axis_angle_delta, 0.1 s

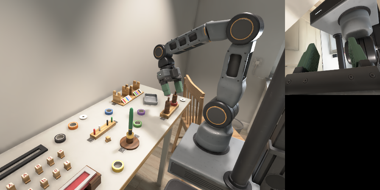R 274 -3 170, -51 28 -82, -48 -88 0, 62. Base. Camera 46 704 494, 43 -79 -44, -86 -51 7

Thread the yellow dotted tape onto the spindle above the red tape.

position: -0.5 5.5 -0.1; rotation: -0.06 -0.38 0.92 2.7
